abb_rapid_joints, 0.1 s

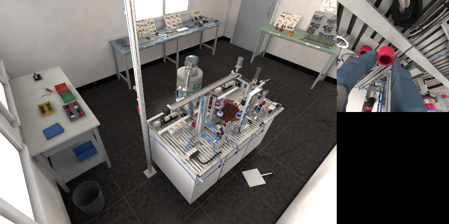R joints 50 59 64 26 60 -89, 554 -484 890, 29 25 -92, -44 89 11, 37. Torso joints 188. Base. Camera 1521 -1584 2240, -57 46 -68, 62 78 0
MoveAbsJ [50.4,58.6,64.1,26.3,60.3,-89.1], vmax, fine, tool0;
g_MoveTo 37.5;
Set_torso [188.1];
Set_base [0.0,0.0,0.0];

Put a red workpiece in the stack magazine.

MoveAbsJ [46.9,50.2,79.2,27.1,54.0,-90.7], vmax, fine, tool0;
g_MoveTo 31.5;
Set_base [0.0,0.1,0.0];
